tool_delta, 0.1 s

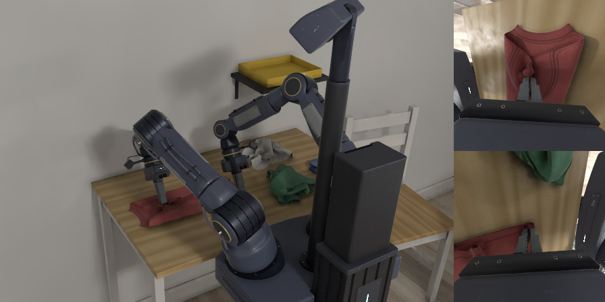R 67 958 1519, 26 87 -42, 45 -50 -74, 5. L -199 950 1440, 26 87 -43, -46 50 74, 3. Base. Camera 985, 1 47 88, 100 -2 0

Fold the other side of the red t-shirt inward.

R500500501505500501502 L501499501494500501510 B500500500
